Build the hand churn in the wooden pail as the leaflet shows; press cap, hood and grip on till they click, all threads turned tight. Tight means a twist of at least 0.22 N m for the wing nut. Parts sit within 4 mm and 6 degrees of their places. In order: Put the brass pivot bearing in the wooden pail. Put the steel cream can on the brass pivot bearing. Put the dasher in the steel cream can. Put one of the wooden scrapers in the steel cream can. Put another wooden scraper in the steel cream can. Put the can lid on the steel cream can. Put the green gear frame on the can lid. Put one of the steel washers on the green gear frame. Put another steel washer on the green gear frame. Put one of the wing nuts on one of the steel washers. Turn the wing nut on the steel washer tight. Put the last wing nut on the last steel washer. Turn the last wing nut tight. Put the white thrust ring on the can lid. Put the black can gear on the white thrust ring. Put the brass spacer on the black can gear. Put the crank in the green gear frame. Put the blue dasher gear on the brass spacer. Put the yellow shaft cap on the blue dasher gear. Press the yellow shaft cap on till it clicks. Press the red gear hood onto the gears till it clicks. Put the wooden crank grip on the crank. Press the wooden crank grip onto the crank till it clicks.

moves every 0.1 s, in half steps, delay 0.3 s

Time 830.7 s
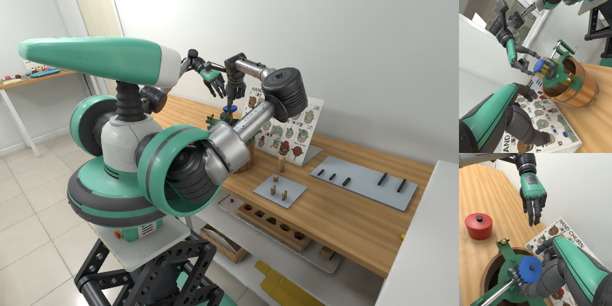C531 R491596503483598501511501599047t515504624i515589625m506543573r490539564l479539558e529552399 L477599548537593497449522583076t516499624i524407626m506408625r490460566l479461560e412582503

R516462492500506500500r500501501
R511480495
R505492497r500500501
hold
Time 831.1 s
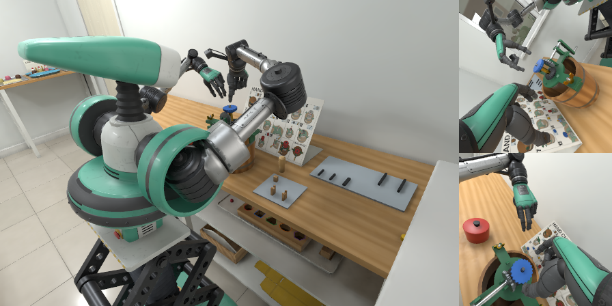C531 R494585503482598501514501599047t515504624i515589625m506544574r490540565l479539560e528549398 L477599548537593497449522583076t516499624i524407626m506408625r490460566l479461560e412582503

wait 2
Rt500498500i501503500m500500504
Rt500493501i504509501m499505523
Rt500488500i506513500m499525543
Rt500487499i507513499m500548543
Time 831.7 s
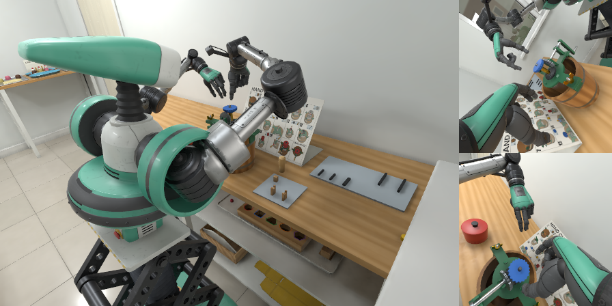C531 R495584502483598502515501599047t515504624i515589625m506544574r490540566l479539560e528548397 L477599548537593497449522583076t516499624i524407626m506408625r490460566l479461560e412582503

Rt500491498m501551527
Ri503503499m501536507
Rm501520500
hold
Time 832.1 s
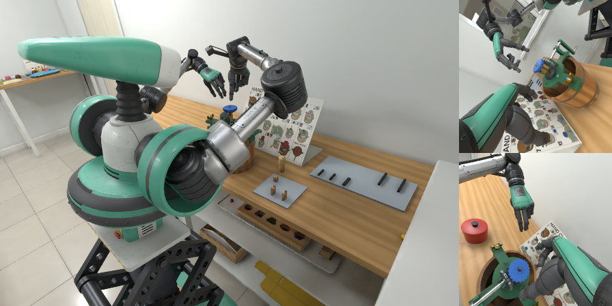C531 R495584502483598502515501599077t515493624i521603625m505567617r490540566l479539560e528548397 L477599548537593497449522583076t516499624i524407626m506408625r490460566l479461560e412582503

hold
Rm500501500
hold
hold
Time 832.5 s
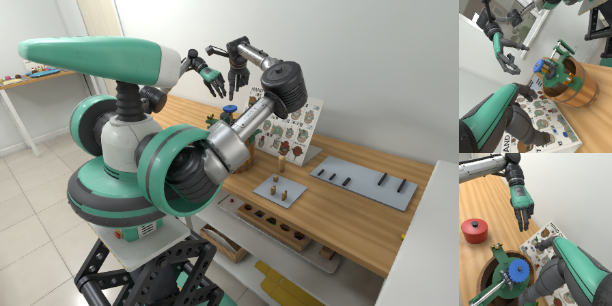C531 R495584502483598502515501599096t515488623i524603625m506606625r490540566l479539560e528548397 L477599548537593497449522583076t516499624i524407626m506408625r490460566l479461560e412582503

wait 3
R518506487500506500500t500509501i500496500m500494500e507490484
R537514472499510498500t500515501i500491500m500489500e520494464
R562522452501518497500t500515501i500491500m500487500e532498446
R576528438499526498500t500512500i500494498m500487500e539504431
R589532427499534498500t500513500i500492499m500488500e539502419
R593536422498538497500t500514500i500489500m500488500e535506417
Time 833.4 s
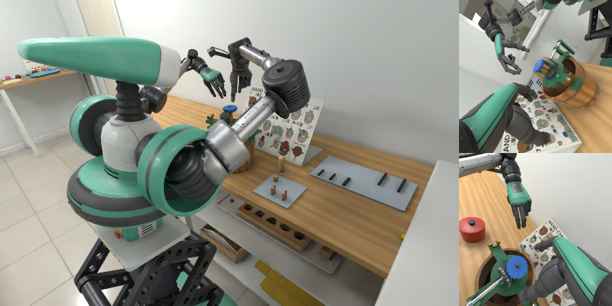C531 R498585500483599502519501598088t515497624i524598627m506601625r490540566l479539560e530547394 L477599548537593497449522583076t516499624i524407626m506408625r490460566l479461560e412582503

R592534421498542497500t500513500i500487500m500488500e527504419
R591536419498544497500t500509500i500488500m500488500e521508425
R591534419498548497500t500502500i500490500m500494500e516508428
R590534417496550498500t500502500i500495500m500495500e513510430
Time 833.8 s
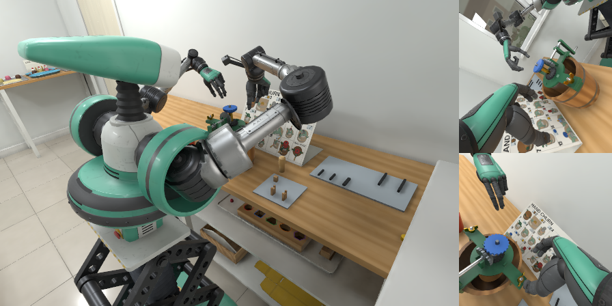C531 R513591488485599505536501593062t515511624i523588625m506586625r490540566l479539560e538548378 L477599548537593497449522583076t516499624i524407626m506408625r490460566l479461560e412582503

R589536416495554496500t500503500e508508441
R589536416495556496500t502523494i499490498m500488497r500501498l500500498e505510445
R586536415495558496500t501505499i500497500m500498500r500501500l501500500e505516452
R586536415493558497500t500495501i500501501m500502501e504516457
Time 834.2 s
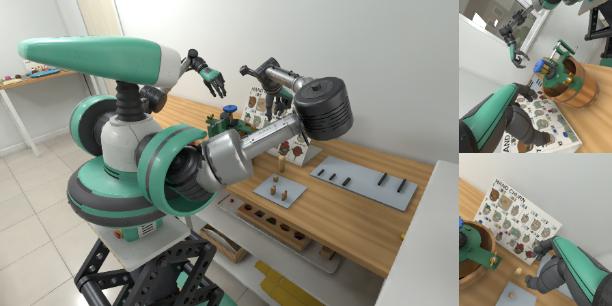C531 R534599470490599509567501574038t515521624i523573625m506574625r490540566l479539560e541550363 L477599548537593497449522583076t516499624i524407626m506408625r490460566l479461560e412582503

R586536415494558499500i501504501r500500501l500500501e502516466
R586538415494560499500e502518470
R583540414494560499500e502518473
R582538413494560499500e502520477
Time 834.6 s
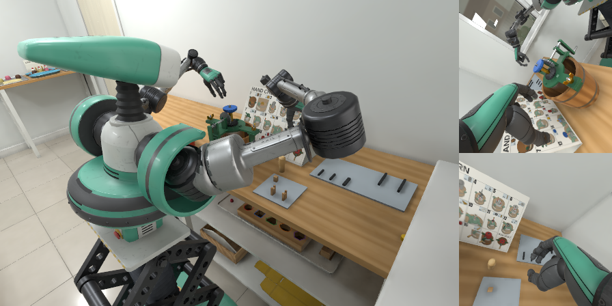C531 R550605455495599509589500546021t516532622i523568625m506568624r490541565l479539559e543553352 L477599548537593497449522583076t516499624i524407626m506408625r490460566l479461560e412582503

R584538412493560500500e503520482
R584540412493558500500e502518485
R584542412493556500500e501516487
R582544413496554500500e504528488
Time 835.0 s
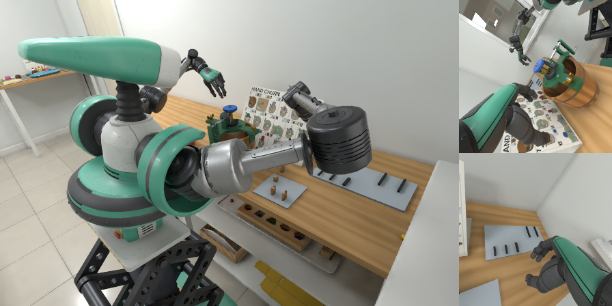C531 R569614435499600507600501502034t515523625i524571625m506572625r490541566l478539560e543557345 L477599548537593497449522583076t516499624i524407626m506408625r490460566l479461560e412582503

R579544412496554500500e505532490
R579544412496552500500
R578544410496548500500
R578548410497544502500
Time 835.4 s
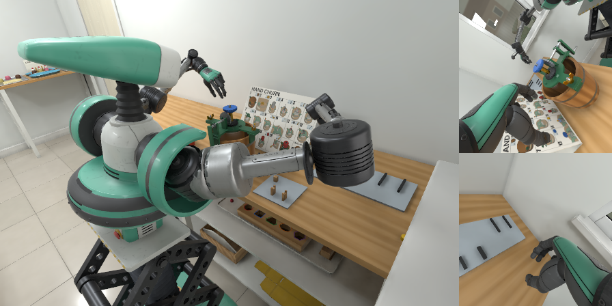C531 R586623417501600503593500463034t515523625i524571625m506572625r490541566l478539560e543561342 L477599548536593497449522583076t516499624i524407626m506408625r490460566l479461560e412582503

R577552411497542502500
R574554415497538499500
R563558424497532499500
R551560439498524501500
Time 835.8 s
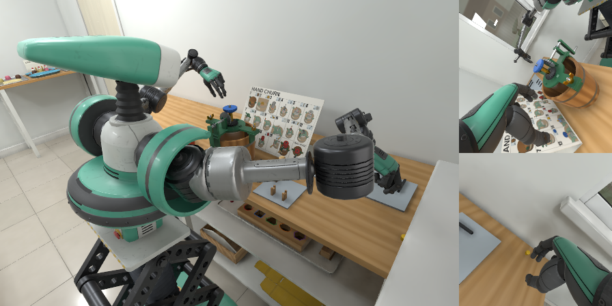C531 R602632399500600501575500433034t515523625i524571625m506572625r490541566l478539560e544567341 L477599548537593497449522583076t516499624i524407626m506408625r490460566l479461560e412582503

R530556462498516501500
R514546484499508498500
R503526498
R500508500
